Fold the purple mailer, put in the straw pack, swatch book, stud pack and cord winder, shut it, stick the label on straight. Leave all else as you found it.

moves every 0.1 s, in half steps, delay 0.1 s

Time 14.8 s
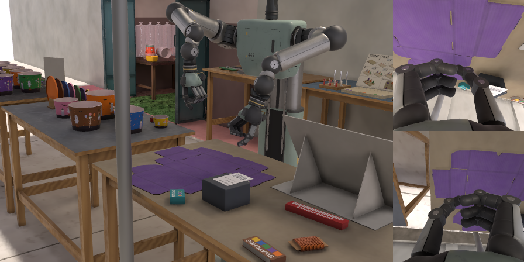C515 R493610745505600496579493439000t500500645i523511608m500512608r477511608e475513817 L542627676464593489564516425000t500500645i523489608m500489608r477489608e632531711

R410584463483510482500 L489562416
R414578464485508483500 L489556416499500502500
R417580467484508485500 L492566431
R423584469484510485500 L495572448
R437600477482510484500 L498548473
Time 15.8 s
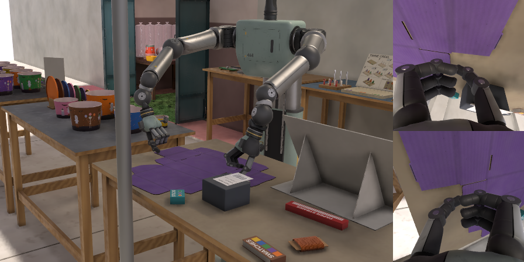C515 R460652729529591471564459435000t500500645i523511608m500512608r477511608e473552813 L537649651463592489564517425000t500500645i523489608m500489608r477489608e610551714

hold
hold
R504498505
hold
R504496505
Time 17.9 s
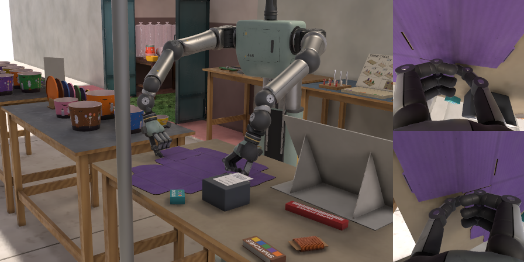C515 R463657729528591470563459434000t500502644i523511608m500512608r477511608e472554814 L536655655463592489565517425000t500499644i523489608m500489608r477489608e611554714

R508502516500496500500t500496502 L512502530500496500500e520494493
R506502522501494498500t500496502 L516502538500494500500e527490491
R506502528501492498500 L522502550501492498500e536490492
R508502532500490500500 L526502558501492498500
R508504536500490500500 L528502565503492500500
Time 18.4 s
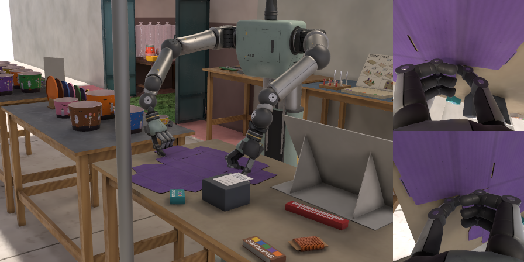C515 R466657733530591472566459437000t500500645i523511608m500512608r477511608e470552818 L540655664464592486568516429000t500501646i523489608m500489608r477489608e620550712

R506504535500490500500 L528502565502490501500
R507504533503490500500t500496503 L527502564500490500500t500499499
R508504532503490500500 L525502560501492498500
R508504529501490498500 L521500554503492500500
R508504526501492498500 L517500546502494501500t500498499e516496499
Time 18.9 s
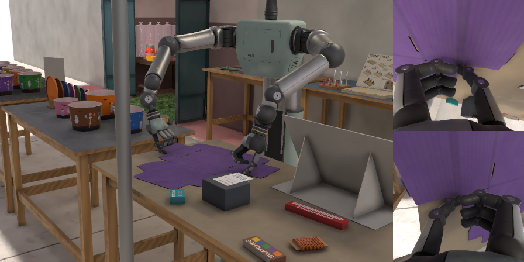C515 R467657740531591474571459443000t500500645i523511608m500512608r477511608e466550823 L546655678465592483574516434000t500502646i523489608m500489608r477489608e633548710

R507504520 L512500534500496500500
R503504515500498500500t500495502 L507500520t500497498
R495498509500498500500 L504496505
R489490504 L502488491t500497498
R482478501 L503474482
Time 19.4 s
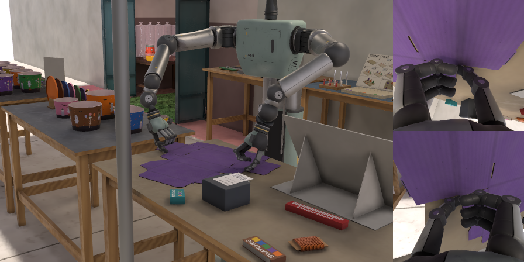C515 R467657745533591476574459447000t500500645i523511608m500512608r477511608e465549825 L550655686466592482576516437000t500501645i523489608m500489608r477489608e637547710

R483468499t500499500 L505466481t500500501
R490474500t500502499 L505476491
Rt500503498
R500498503
Rt500502499
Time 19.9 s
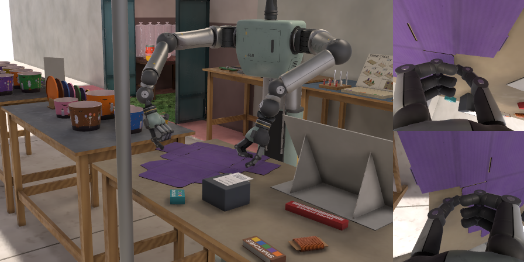C515 R464652744533591476574459447000t500498646i523511608m500512608r477511608e464546825 L550650682466592482576516438000t500500645i523489608m500489608r477489608e639544710

hold
hold
hold
L502498501
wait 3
R500492490514500518500 L495494496501488488500
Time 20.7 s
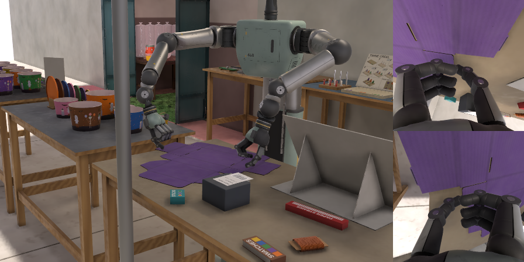C515 R463652744533591476574459447000t500500645i523511608m500512608r477511608e464546825 L550650682466592482576516438000t500500645i523489608m500489608r477489608e639544710

R497486478528500536500e552486416 L490492493504478475500
R498488470533500546500e574496398 L486496489505476471500
R499500479533500543500e585514399 L490504490504478472500
R503498487521500529500e565514432 L492500497502486484500
Re529512469 L499498504500494493500
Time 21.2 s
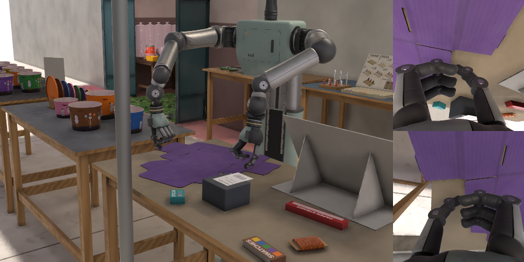C515 R462651739505600496581494442000t500500645i523511608m500512608r477511608e477544808 L549650679487597482587503451000t500500645i523489608m500489608r477489608e622543711

hold
hold
hold
hold
L500500500
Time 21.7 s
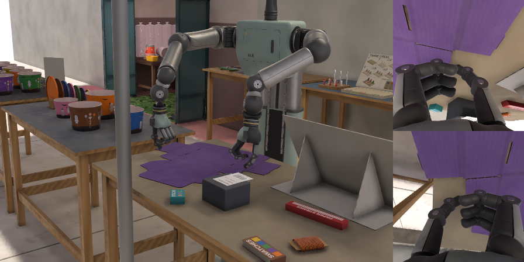C515 R462651739500600500581500441000t500500645i523511608m500512608r477511608e480545805 L548650680490598482589500454000t500500645i523489608m500489608r477489608e619544712

L500498500
hold
L500498503
hold
hold
R503514502 L500514503
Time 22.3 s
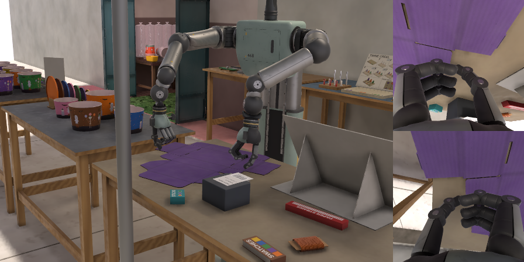C515 R462651739500600500581500441000t500500645i523511608m500512608r477511608e480545805 L548650679490598482589500454000t500500645i523489608m500489608r477489608e618544712

R504530501 L496528505
R504532501 L499530504
R502520501 L499520502
R502508504
hold
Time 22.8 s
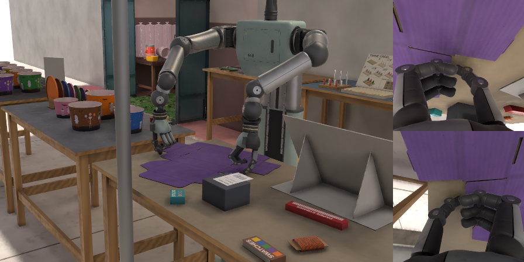C515 R462657738500600500581500441000t500501644i523511608m500512608r477511608e482549803 L548655679490598481589500454000t500499645i523489608m500489608r477489608e617547712

Lt500502501
Rt500499501
R504504501 L498506506
R516502492 L486504515
R528500484 L475500523t500502501
R523500487 L478500519
R512502497t500499501
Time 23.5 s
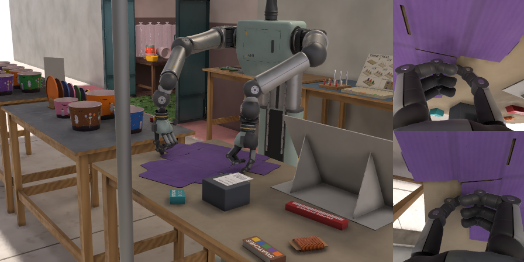C515 R465657737500600500581500441000t500500645i523511608m500512608r477511608e484550802 L545655682490598481589500454000t500500645i523489608m500489608r477489608e615548713

hold
R507504500t500502500 Lt500497499
Rt500503500 Lt500496499
R507498500t500504499 L498496506t500495499e496494502
R507490500 L498488506t500495498e494488501
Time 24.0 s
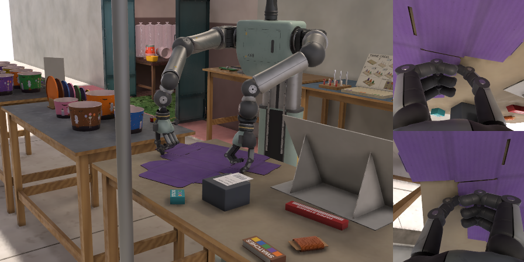C515 R465656736500600500581500441000t500497647i523511608m500512608r477511608e484550801 L544655682490598481589500454000t500503646i523489608m500489608r477489608e614548713

R507482500t500505498 L496480505t500494497
R507476500 L495474506
R507472500498500496500t500506497 L494470508501502506500t500493497
R511470499495500494500t500507497 L493470510504502508500t500493496
R514468495492500491500t500507496 L491470511507502510500t500492496
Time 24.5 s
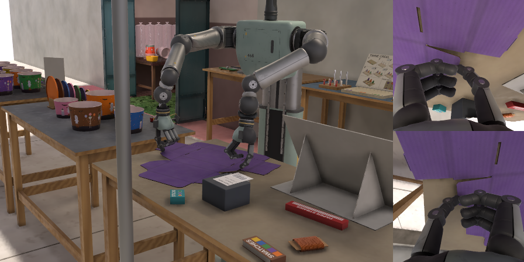C515 R466651736501600499581499441000t500497647i523511608m500512608r477511608e483547802 L544650682489598482588501453000t500503647i523489608m500489608r477489608e615544712

R515470494490500487500t500508496 L487468513507504513500
R517472491489500484500 L483468515508504516500t500491495
R521474489489498484500t500510495 L481472515509504517500t500490495
R523478487488498483500t500510494 L479478517509504517500
R523484487486498482500t500511494 L481486515509506517500t500490495
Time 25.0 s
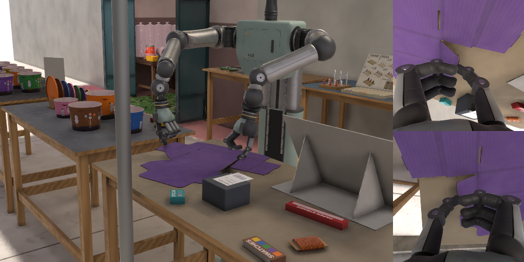C515 R469644734512599491580486442000t500497647i523511608m500512608r477511608e477543808 L541642685477597488586515451000t500501645i523489608m500489608r477489608e623541711

R515494494486500482500t500510494 L490492510511506519500
R502502504488500483500 L504500498511504519500
R481508518489500484500t500504498 L522508484509504517500t500498499
R469512527488500483500t500502499 L535512477508504516500t500501501
R463524535488500486500t500495504 L544524476506504515500t500506503
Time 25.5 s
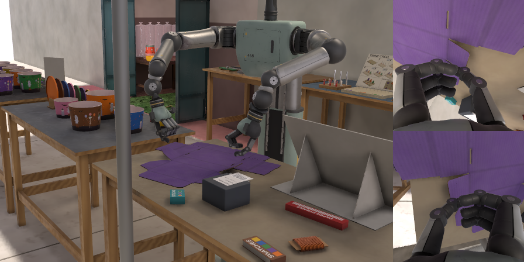C515 R468643734526595481576468444000t500507640i523511608m500512608r477511608e471544815 L542641684462592498580532450000t500493641i523489608m500489608r477489608e633544710

R468532531490500490500t500493505 L533528483506504512500t500507504
R481524518495500494500t500493504 L507502510503504500500e494498501
R492508507 L477468543497504488500e466470499
L456468567492504484500e444470497
L452488582492504484500
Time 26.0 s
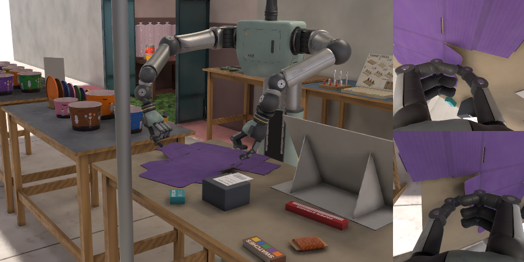C515 R462648738533591476574460446000t500501645i523511608m500512608r477511608e467550821 L544641686461592501578533448000t500499645i523489608m500489608r477489608e638544710

L453500585495504486500
L450504585495504486500
L448508584495504486500
L451512581495504486500
L459530569495504484500e408510525
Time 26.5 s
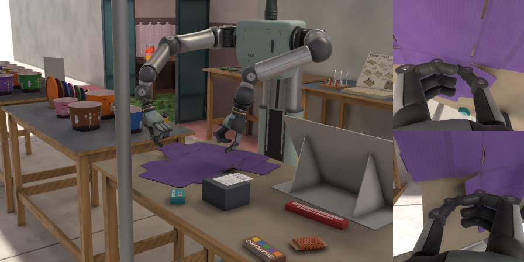C515 R462648739533591476574460446000t500500645i523511608m500512608r477511608e467550821 L532642706473596498580521444000t500500645i523489608m500489608r477489608e620543711

L469546557495504484500e407518529
L482534534496504489500
hold
hold
hold
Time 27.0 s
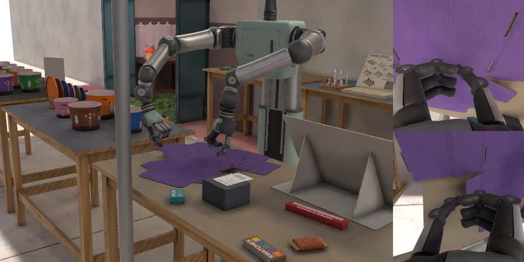C515 R462648739533591476574460446000t500500645i523511608m500512608r477511608e467550821 L524650718483598495580510441000t500500645i523489608m500489608r477489608e603545716

hold
hold
R496524505498500496500 L502516504
R494546508495500494500 L504530505
R502544504 L503532502
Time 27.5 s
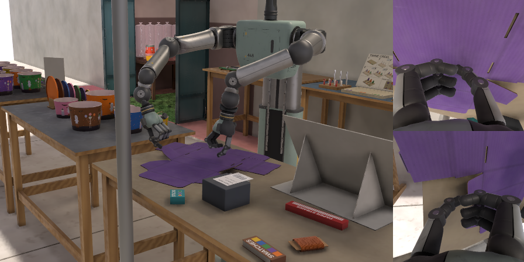C515 R461652739534591475573458446000t500500645i523511608m500512608r477511608e468551820 L525652718483598495580511441000t500500645i523489608m500489608r477489608e603546716

R513522493 L500522500
R529510482497500498500 L503520502
R538500474495500494500 L502524504
R533484477496500495500 L501524506t500504503
R522468484497502498500e493480500
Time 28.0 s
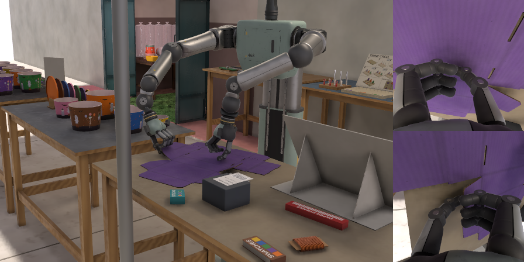C515 R468656735538588472571453448000t500500645i523511608m500512608r477511608e471557818 L525656717482598494580511441000t500495641i523489608m500489608r477489608e603549717

R521456483500502503500
R527454481505500506500 Lt500508506
R539460472507498508500 Lt500509506
R546470467507500508500 Lt500510507
R551484463 Lt500511507
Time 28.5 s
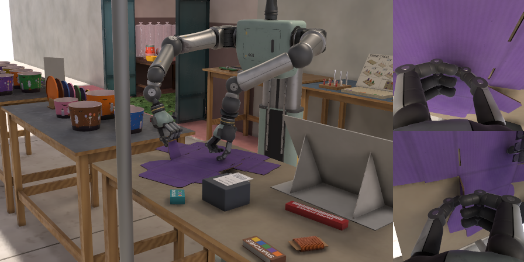C515 R475646729534591475573458447000t500499645i523511608m500512608r477511608e471550816 L525656717482598495580511441000t500494641i523489608m500489608r477489608e603549717

R548498464 Lt500512508
R546514467 Lt500513508
R540524471t500502499
R531532479 Lt500514509
R523536483 Lt500515509
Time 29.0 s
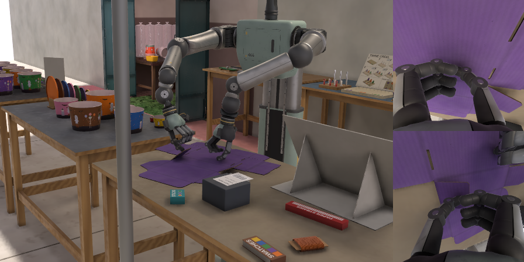C515 R487648720533591476573459446000t500500645i523511608m500512608r477511608e478551807 L525656717482598495580511441000t500495641i523489608m500489608r477489608e603549717

R514532488 Lt500516509
R510528493t500501500 Lt500517510
R504518498 Lt500518510
R499506502 Lt500519510
R489478511t500498501 Lt500519509
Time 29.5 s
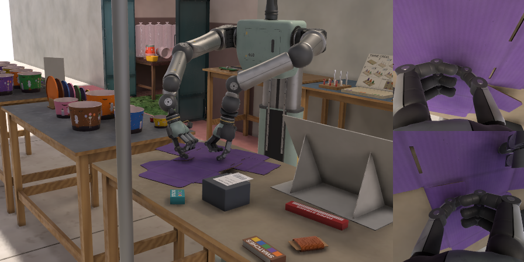C515 R490655718533591475573459446000t500503644i523511608m500512608r477511608e484557803 L524655718482598495580512441000t500497643i523489608m500489608r477489608e603549717

R476450522t500497502 Lt500519509
R456442531 Lt500520509
R445458541
R438470548t500499500e462470539 Lt500521509
R440472552503502500500
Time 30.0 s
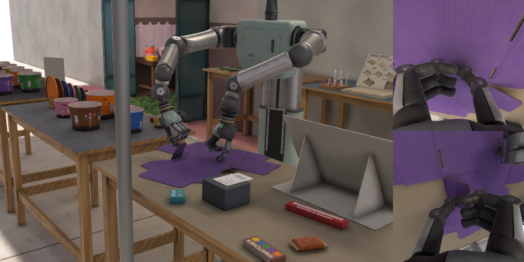C515 R481644725533591475574459446000t500500645i523511608m500512608r477511608e475550811 L524655718482598495579512440000t500497644i523489608m500489608r477489608e603549717

R470458552508512503500 Lt500521509
R508446552513522510500 Lt500522509
R551460552514524511500
R579484551515522509500
R590500547514518508500
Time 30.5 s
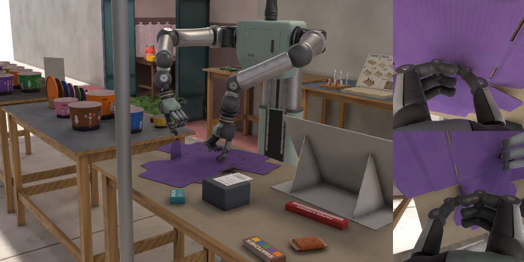C515 R481634740523595479566469432000t500500645i523511608m500512608r477511608e464541825 L524655718482598495579512440000t500498644i523489608m500489608r477489608e603549717

R593506546512516507500e496500502 Lt500522508
R595510548511516506500e501502496
R594510545509516505500e505504486
R593510544509514505500e511506479 Lt500521508
R595510543510514507500
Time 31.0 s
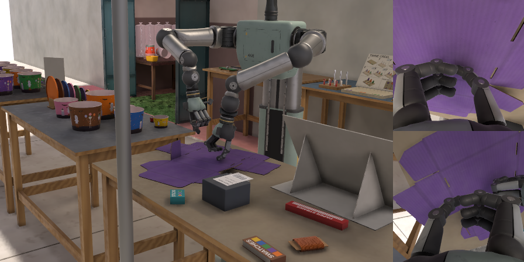C515 R506636753514598485556479420000t500500645i523511608m500512608r477511608e464541826 L524655718482598495579512440000t500500644i523489608m500489608r477489608e602549717

R593512544510516507500
R595514543511516506500 Lt500520509
R591520545512518507500
R588528543512520507500e551504433
R570552534513524510500e558502431 Lt500519509
